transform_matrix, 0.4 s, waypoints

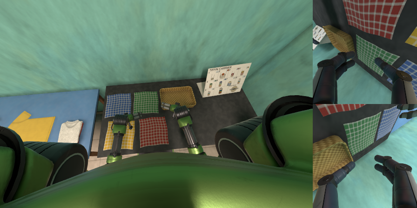R 440 -119 203, 61 52 -60, -9 80 60, 44, tips 0 -31 145, 12 31 147, -12 30 146. L 400 116 139, 42 -58 -70, 8 79 -61, 45, tips 0 32 145, 12 -30 146, -12 -30 146. Base. Camera 92 -7 962, 43 -5 -90, -11 -99 0
right matrix: -0.788 -0.085 0.610 0.440 0.315 0.795 0.518 -0.119 -0.529 0.600 -0.599 0.203; gripper: 0.044; thumb: 0.000 -0.031 0.145; index: 0.012 0.031 0.147; middle: -0.012 0.030 0.146
left matrix: -0.906 0.076 0.415 0.400 -0.198 0.791 -0.579 0.116 -0.373 -0.607 -0.702 0.139; gripper: 0.045; thumb: 0.000 0.032 0.145; index: 0.012 -0.030 0.146; middle: -0.012 -0.030 0.146
base: 0.000 0.000 0.000

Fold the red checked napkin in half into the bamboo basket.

right matrix: -0.833 -0.396 0.386 0.398 -0.135 0.823 0.552 -0.088 -0.536 0.407 -0.739 0.158; thumb: 0.000 -0.032 0.145; index: 0.012 0.030 0.147
left matrix: -0.892 0.396 0.218 0.363 0.223 0.806 -0.549 0.093 -0.393 -0.441 -0.807 0.111; thumb: 0.000 0.031 0.146; index: 0.012 -0.031 0.146; middle: -0.012 -0.031 0.146
